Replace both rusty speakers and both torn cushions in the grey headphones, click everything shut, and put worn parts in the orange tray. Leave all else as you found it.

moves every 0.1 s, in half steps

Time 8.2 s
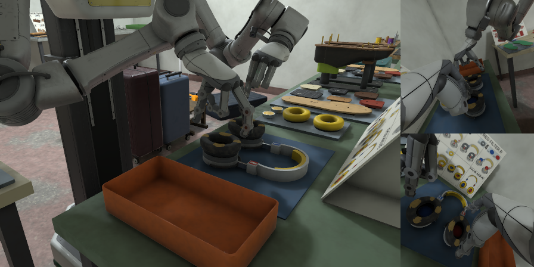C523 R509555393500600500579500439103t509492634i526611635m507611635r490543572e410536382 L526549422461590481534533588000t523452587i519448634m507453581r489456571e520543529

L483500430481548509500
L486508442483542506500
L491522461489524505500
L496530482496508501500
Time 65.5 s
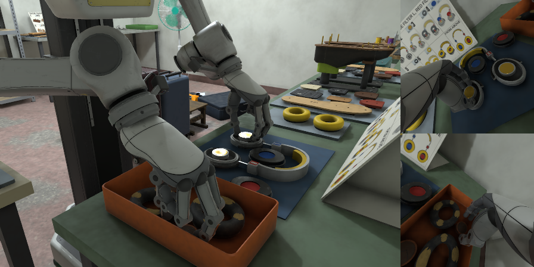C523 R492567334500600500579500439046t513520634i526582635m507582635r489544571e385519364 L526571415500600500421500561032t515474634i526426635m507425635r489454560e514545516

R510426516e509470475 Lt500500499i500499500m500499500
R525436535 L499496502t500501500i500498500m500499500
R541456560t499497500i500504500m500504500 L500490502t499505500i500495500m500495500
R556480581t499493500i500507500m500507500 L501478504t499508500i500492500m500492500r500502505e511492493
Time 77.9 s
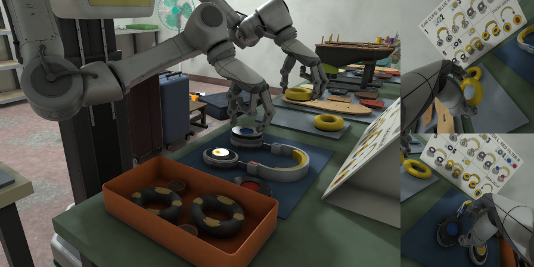C523 R525561407500600500579500439052t513517634i526585636m506585635r489544571e428537389 L568557456500600500421500561071t512491634i526405635m507404635r489455564e539523559

R487500404t499494500i500505500m500506500e464478451 L463500464t498488499r500499497
R486504398t499491499i500509499m500509500e462478452 L441502444t498490500i499504501m500505500
R486504398t498490500i500511500m500511500e462476453 L428502431t497493500i499502500m500504500
R486504398t498489500i500511500m500511500e463476457 L420502424t497495500m500503500
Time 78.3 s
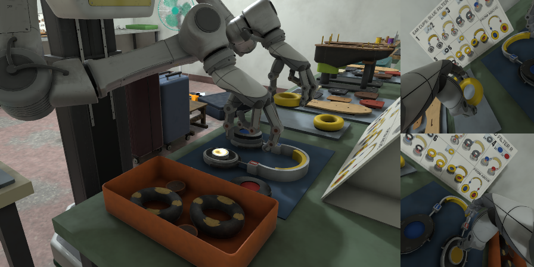C523 R523562386500600500579500439073t511507634i526596636m507596635r489544571e420532379 L555558443500600500421500561070t512491634i526405635m507404635r489454562e537529547

R487504400t499491500i500509500m500508500e466474461 L417500421t497495500m500504500r500501502
R486504405e469476464 L417502421t497493500
R487504411m500502500e474476469 L418502423t497492500r500500501
R490502431e482482477 L418502425t497490499i500503500m500505499
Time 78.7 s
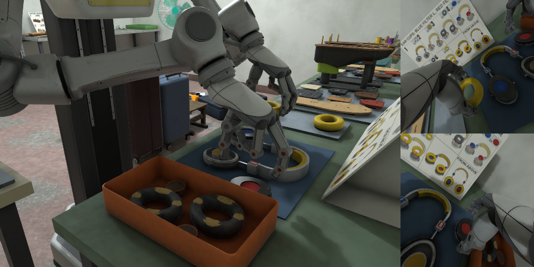C523 R520564365500600500579501439086t510500634i526602635m507602635r489544571e413527371 L538558426500600500421500561071t512491634i526405635m507404635r489455563e532535528

R493500454e490488486 L424502430t497489499i500504501m500506500r500499498
R497500478e496494493 L440502446t497488499i500505501
R499498494 L461500464t497490499r500499498
L479500482498500500500t497491499i499504500
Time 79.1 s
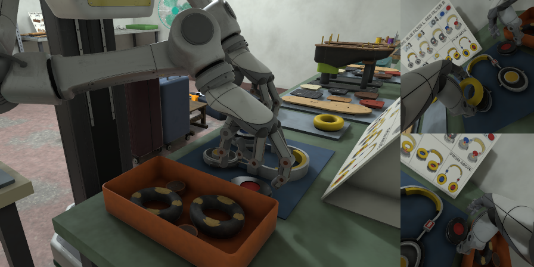C523 R519564361500600500579500439086t510500634i526602635m507602635r489544571e411525369 L527559415500600500421500561070t512490634i527405636m507404636r489453561e526537513

Lt496491499
L499498502t496492500
Lt497493500i500502500m501503500r500501500
Lt497494500i500501500r500501501
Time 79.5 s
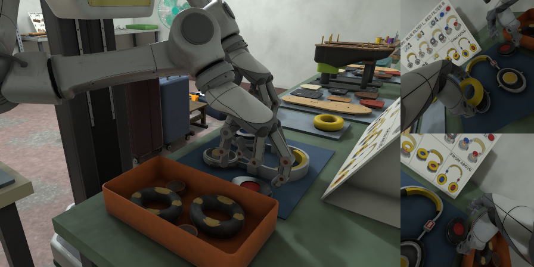C523 R519564361500600500579500439086t510500634i526602635m507602635r489544571e411525369 L526559415500600500421500561070t512491634i526405636m507405636r489454561e525538513

Lt498494500r500501503
R501498504 Lt497492499i500502500m500504499
L501500504t497491499i499503500m500505499r500500501
Lt497489499i499504500m500506499r500500498
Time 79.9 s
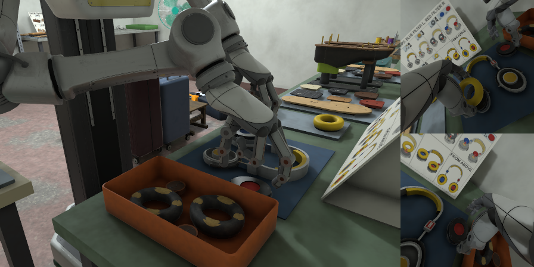C523 R520564361500600500579500439086t510500634i526602635m507602635r489544571e411525369 L526559415500600500421500561070t512491634i526405636m508404635r489454563e525538513

Lt497490499m500505499
Lt497493500i500503500m500504500
Lt497494500i500502500m500503500r500500501
R499508504 L499504502t498496500i500501500m500502500r500500502
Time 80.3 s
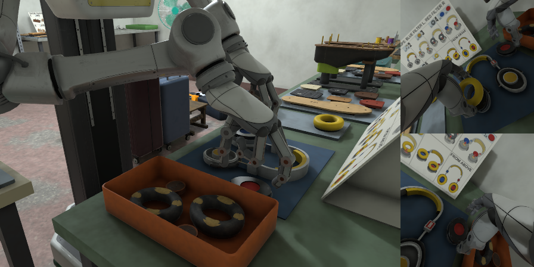C523 R520564361500600500579500439086t510500634i526602635m507602635r489544571e411525369 L526559415500600500421500561070t512491634i527405636m508404635r489454562e525538513

R499524504500502500500 L497518503t498496500i499500500r500501503
R499534504 L495524503t498495500i499501500m500503500r500501503
R499540502 L497522503500500498500t498491500i499503500m500505500r500501501
R500536502t500503500i500496500m500497500 L499518502t499487499i499506500m500507499r500500499
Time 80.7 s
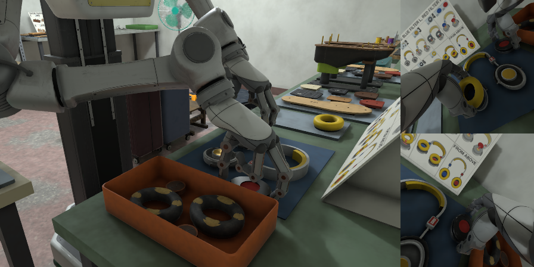C523 R520572362500600500579500438086t510500634i526602635m507602635r489544571e411528371 L526564416501600500421500561073t512492634i526404635m507403636r489455565e524539514

R500526502t501506500i500492500m500493500 L500514502t499480498i499509500m500510498r500499498
R499514502t501509500i500494500m500490500 L500508502t499478498i499510500m500511498r500499497
Rt501504500i500495500m500495500 L499502502t499478498m500511499
R499502502t500499500i500499500m500495500 Lt499479498i499509500m500510499r500499498
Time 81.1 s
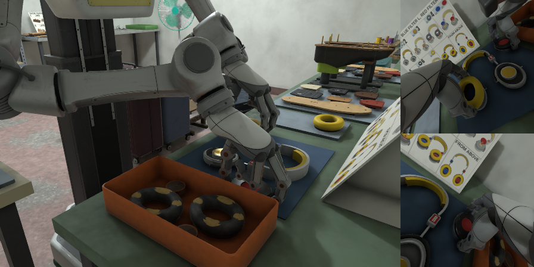C523 R520574362501600500579500439075t511505634i526596635m507597635r489544571e411529373 L526566416501600500421501561074t511493634i527404635m507403635r489454562e523539515

Rt500501500m500499500 Lt499480498
Rt500509500i499496500m500496500r500500499 Lt499479498
Rt501517500i499492501m500493500r500500497 Lt499477498i498510500m500512499
Rt501521499i499490500m500491499 Lt500476498
Rt501519499i499489500m500490499r500500497 Lt500475498
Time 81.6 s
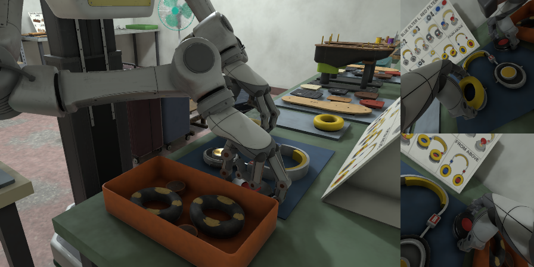C523 R520574361501600500579499439072t512508634i526596636m507596635r489544569e411529373 L526566416501600500421501561076t511495633i527402635m507402635r489454561e523539515

Rt501519499i499488500r500500497 Lt500475499
R499494502t501519499m500490499r500500497 Lt500487500i499506501m501507500
R499482502t500519499r500500497 L499496502t500499500i500501500m500501500
R499460502t500519499r500501497 Lt500499500i500501500m500501500
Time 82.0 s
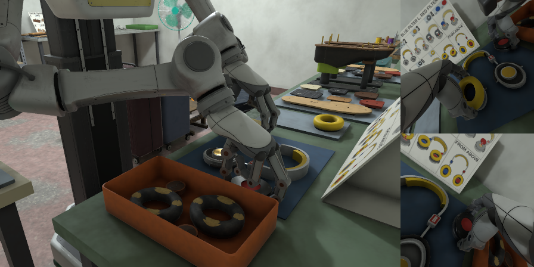C523 R520573362500600500579500439072t512507634i526595635m507595635r489544565e411529373 L526566416501600500421501561080t511497633i528401635m506400636r489454561e523539515

R499438502t500519499r500501497 Lt500499500i499500500m500501500
R498426499t500519499r500501497e510472475 L500496502t500499500m501500500
R494424493t500519499i499489500e507466470 Lt500499500i499500500
R489452486t500520499r500501498 Lt500503500i499497500m501496500r500500501
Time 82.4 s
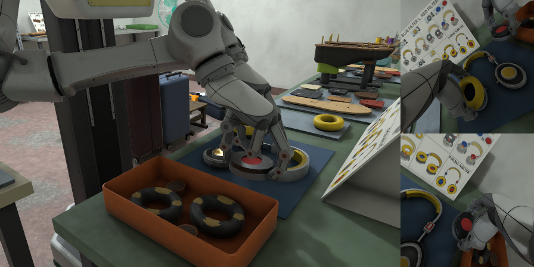C523 R519559361501600500579500438072t511507634i526595636m507595635r489545562e411524368 L526565416501600500421501561083t511498633i528399635m506399635r489454561e524539515

R483502479500500502500t500520499 L498496500t499507500i499493500m500492500r500502505
R483536481t500519499r500502499 L498490500t498510500i498492501m500489500r500501506
R490544492t500519499 L498482500t499505500i499497500m500495499r500501506
R498530500t500520499 L500474500500500502500t501491500i499509500m500506499r500501506
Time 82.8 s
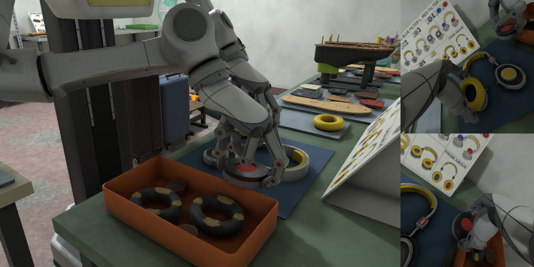C523 R517562357500600500579501438072t511507634i526595636m507595635r489546560e408524368 L526564415501600500421501561101t509507633i526390635m507390636r489455566e524539514

R499514502t500520499 L502470500t502487501i500512500m500512500
Rt500520499m500492500 L500476498t502489500i500510500m500513501r500501503
Rt500520498m500489499 Lt501491500i500509500m500511501
Rt500520498 L500496502t502491500i500510500m500511500
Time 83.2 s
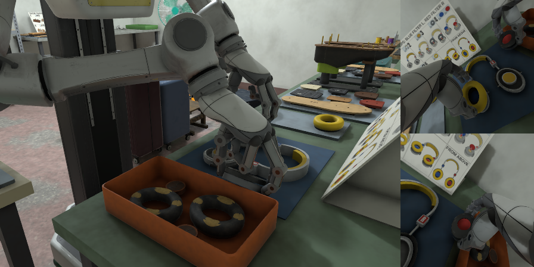C523 R516566357500600500579501438069t512509634i526592636m506595635r489547560e408525368 L526559415500600500421500561073t511493634i526405636m507404636r489456571e524538512

Rt500520498 Lt500499500i499500500m500500499
Rt500519498 Lt500494500i500502500m500503499r500500499
Rt500519498 L499498502t500501500i500502500m500502500r499500500
Rt500519498 Lt501496500m500505500r499500500
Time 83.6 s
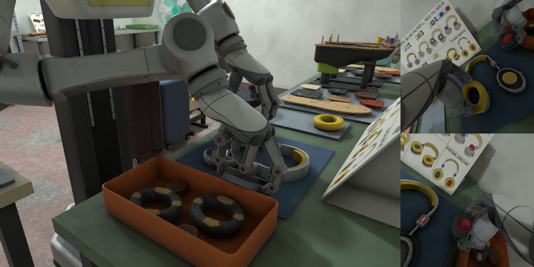C523 R516565357500600500579501438069t512509634i526592636m506595635r489547560e408525368 L526559415500600500421500561062t512488634i525410636m507409635r489456571e524538512

Rt500520498 Lt500499500i500500499m500500501r500500501
Rt500520498 L499504502t500491500i500503500m500503500r501500499
Rt500519498 L500512502t500499500i500501500m500501500r501500500
Rt499519498 L500518502t500498500i500503501m500502500e505498503
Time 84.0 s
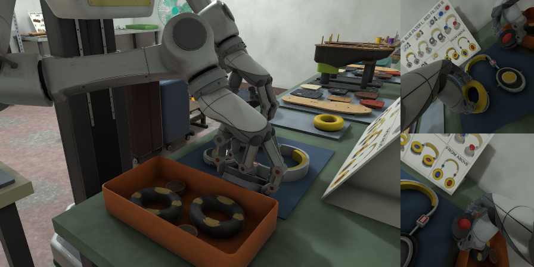C523 R516565357500600500579501438069t512509634i526592636m506595635r489547560e408525368 L526560415500600500421500561054t513483634i526412635m507412635r490456571e524538513

Rt499519498 L499518502t500502500i500501500m500501500
Rt499519498 L499520502t500502500
Rt499520498 L499520502
Rt499520498
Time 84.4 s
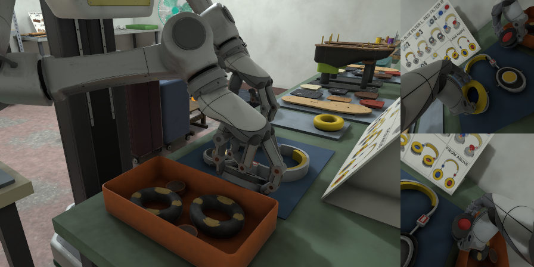C523 R516565357500600500579500438069t512509634i526592636m506595635r489547560e408525368 L526561415500600500421500561055t513485634i525414635m506413634r490456571e525538513

Rt499519498m501489499
Rt499519498 L497518505m501500502
Rt499519498
Rt499520499 L497516505t499503500i500498500m501497502
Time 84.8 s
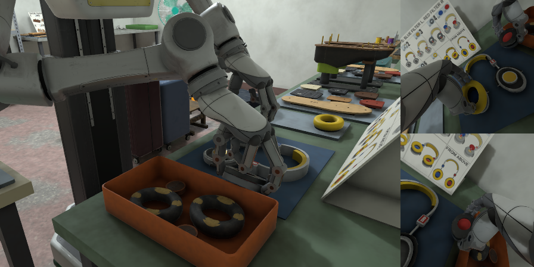C523 R516565357500600500579500438069t512509634i526592636m507595635r489547560e408525368 L526561415500600500421500561055t513485634i525413635m507414635r490456571e525538513

R500490502t499520499 L497508505t499505500i500497500m501495502
R501480506t499520499 L497498505i500497500
R501474520503500497500t499520498 L497484503t499505501m500495502
R497474540509498494500t499520498 L503472503500504500500t500501500m500495501
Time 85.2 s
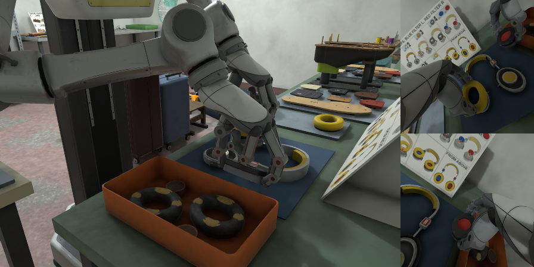C523 R517562360501600502579500439069t512509634i526592636m507595635r489547560e408525368 L526559415500600500421500561065t512490634i526410635m507409637r490456571e525538512

R486484561517498486500t499520498 L519472510500516500500t500502500i500496500m499496499
R475496576525498477500t499519498 L537480518500530500500t499505500i500493500m500494499
R469504586531498474500t499519498e432536535 L553488524500542500500t499508500i500490500m500492499
R469506587533496474500t499519498 L564494528500548502500t498510500i500489500m500490500
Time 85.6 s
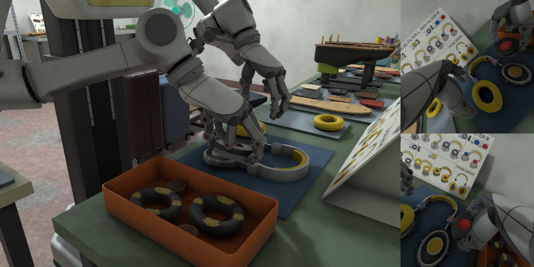C523 R512561377517596521580499440069t512509634i526592636m507595635r489547560e398531373 L535556419500600501438499579079t511496634i526402636m507401636r490456571e533533520

R470506581533496474500t499520498 L571498530499552502500t498511500i500489500m500490500
R472508574529498475500t499520498 L571500530498554500500t498511499i500491500m500489499
R481514552521500483500t499520498 L569502531498554500500m500493499
R490520529510498491500t499519498 L569502531499552502500i500496500
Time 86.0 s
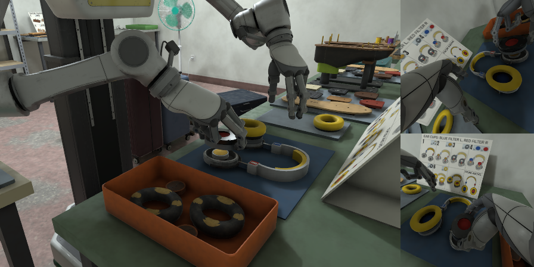C523 R508563391531587538580497441069t512509634i526592636m507595635r489547560e386538383 L550556425500600501474499596102t509508633i526391635m507389635r490456571e546521534

R496514511505498497500t499519498 L571502530499552502500m500499500
Rt499519498 L571504528498552500500i500499500
R498500500t499520498 L571504530498552500500
Rt499520499 L571504530499552502500
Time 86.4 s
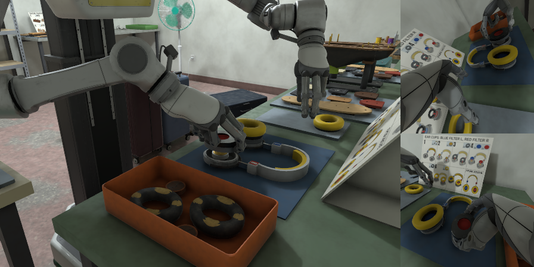C523 R508564391531587539581497441069t512509634i526592636m507595635r489547560e384538385 L565558431500600501513499599104t509509633i526389635m507389635r490456571e556505542

Rt499520499 L571504530499552502500
Rt499519498 L571504528500552500500
Rt499520498 L568504527500550500500
Rt499520498 L561502524500548502500
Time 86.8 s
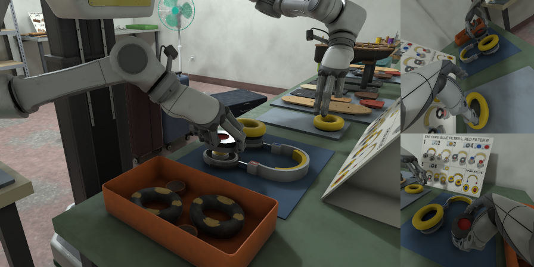C523 R508564392531587539581497441069t512509634i526592636m507595635r489547560e384538385 L580559437500600500549500587104t509509633i526389635m507389635r490456571e562495538

Rt498519498 L546500520500538502500
Rt498519498 L530500513500526500500
R497498503t498519498 L514498507500514500500
Rt498520498
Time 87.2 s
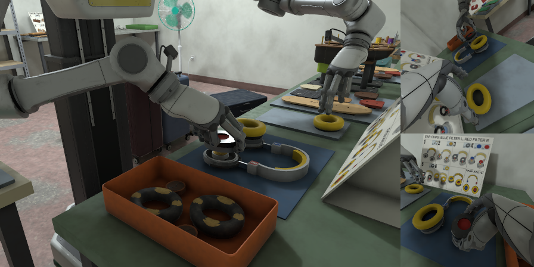C523 R508564392531587539581498441069t512509634i526592636m507595635r489547560e384538385 L586560439499600500563501578104t509509633i526389635m507389635r490456571e563494532

Rt498520498 L499498502
Rt498520498
Rt498520498
Rt498520498
R498498499t498520498
Rt498520498 L498498500
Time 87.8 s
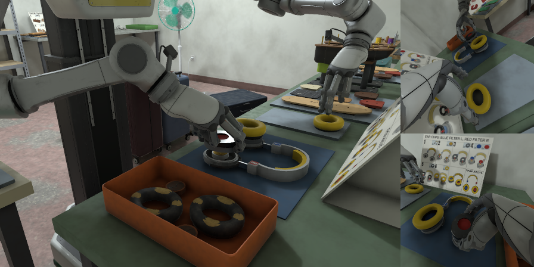C523 R508564392531587539581498441069t512509634i526592636m507595635r489547560e384538385 L586560439499600500563500578104t509509633i526389635m507389635r490456571e563494531

Rt498520498
Rt498520498
Rt498520498
Rt498520498
R500506502t498519498 L499506502
R500516502t498519499m500490499 L497522503500498498500
R500522502t498519499 L497536503
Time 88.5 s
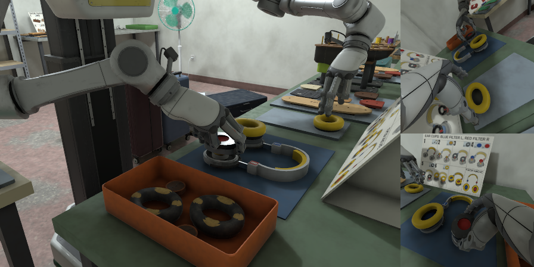C523 R508566392531587539581498441069t512509634i526592636m507595635r489547560e384539385 L586562439500600500562500578104t509509633i526389635m507389635r490456571e562495531

R499518502t498518499i499493499 L497542503500496500500
R499512502t498518498 L496540501t501495500i500502500m500504500
R498510500t498518498 L496534501t501491500i500505500m500508500
R498506500t498518499 L498522500500500498500t502489501i500508500m500510501
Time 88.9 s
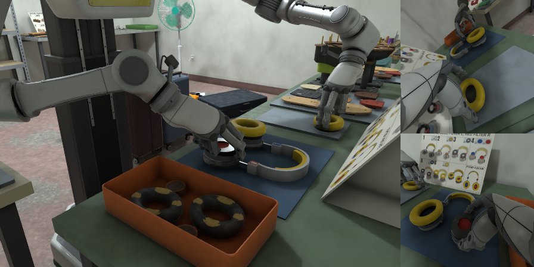C523 R508570392531587539581498441069t512509634i526592635m507595635r489547560e384540387 L586571440499600500561500579095t510504633i525392636m507393635r490456571e560499530

R498502500t498518499 L498508500t502490500i500509499m500511500
Rt498518499 Lt501494500i500510500m500505500
Rt498518499 Lt500497500i500499500m500501500
Rt498518499 Lt500489501i500500501m500503500r500500498
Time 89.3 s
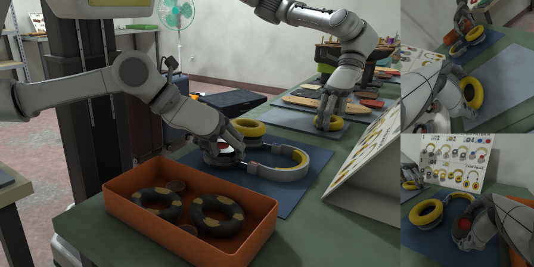C523 R508570392531587539581498441069t512509634i526592635m507595635r489547560e384540387 L586572440500600500561500579084t511499633i526399635m507399635r490456571e560500530

Rt498518499 Lt501482501i499504501m500507500r500500497
Rt498518499 L498498500t500482500i499508501m500509499r500500497
Rt498518499 Lt500483500i499510501m500511500r500500497
Rt498518499 Lt500484500m500512500r500500497
